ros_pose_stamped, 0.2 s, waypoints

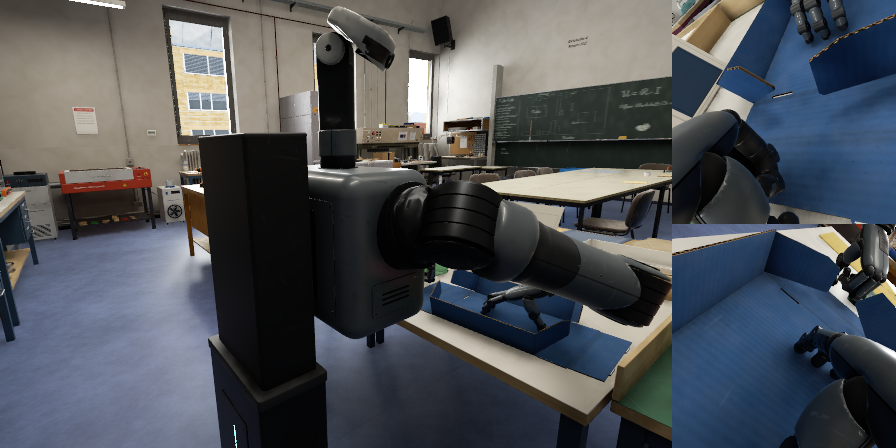R 591 -61 799, 0 2 -100, -8 100 2, 96, tips 17 -37 106, 32 130 106, 6 131 107, -20 130 104. L 581 254 812, 0 1 -100, -68 73 1, 0, tips 17 -23 108, 24 -36 73, 6 -44 75, -13 -40 67. Base. Camera -327 -502 1292, 58 79 -22, 80 -59 -2
right_pose: {position: {x: 0.5908, y: -0.0609, z: 0.7992}, orientation: {x: 0.039, y: -0.999, z: -0.008, w: 0.001}}
right_gripper: {position: 0.0960}
right_thumb: {thumb_x: 0.0169, thumb_y: -0.0372, thumb_z: 0.1060}
right_index: {index_x: 0.0318, index_y: 0.1298, index_z: 0.1064}
right_middle: {middle_x: 0.0056, middle_y: 0.1311, middle_z: 0.1073}
right_ring: {ring_x: -0.0205, ring_y: 0.1304, ring_z: 0.1043}
left_pose: {position: {x: 0.5810, y: 0.2543, z: 0.8118}, orientation: {x: -0.366, y: 0.931, z: 0.006, w: 0.000}}
left_gripper: {position: 0.0005}
left_thumb: {thumb_x: 0.0174, thumb_y: -0.0228, thumb_z: 0.1079}
left_index: {index_x: 0.0239, index_y: -0.0357, index_z: 0.0728}
left_middle: {middle_x: 0.0056, middle_y: -0.0439, middle_z: 0.0749}
left_ring: {ring_x: -0.0131, ring_y: -0.0403, ring_z: 0.0665}
base: {forward: 0.0000, left: 0.0000, turn_left: 0.000}

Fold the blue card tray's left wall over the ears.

right_pose: {position: {x: 0.5900, y: -0.0624, z: 0.7897}, orientation: {x: 0.039, y: -0.999, z: -0.003, w: 0.006}}
right_thumb: {thumb_x: 0.0169, thumb_y: -0.0302, thumb_z: 0.1110}
right_index: {index_x: 0.0322, index_y: 0.1294, index_z: 0.1062}
right_middle: {middle_x: 0.0056, middle_y: 0.1221, middle_z: 0.1118}
right_ring: {ring_x: -0.0206, ring_y: 0.1305, ring_z: 0.1042}
left_pose: {position: {x: 0.5828, y: 0.2544, z: 0.8000}, orientation: {x: -0.366, y: 0.931, z: 0.007, w: 0.000}}
left_gripper: {position: 0.0010}
left_thumb: {thumb_x: 0.0175, thumb_y: -0.0229, thumb_z: 0.1079}
left_index: {index_x: 0.0237, index_y: -0.0357, index_z: 0.0726}
left_middle: {middle_x: 0.0056, middle_y: -0.0439, middle_z: 0.0750}
left_ring: {ring_x: -0.0130, ring_y: -0.0395, ring_z: 0.0662}
base: {forward: 0.0001, left: 0.0000, turn_left: -0.001}
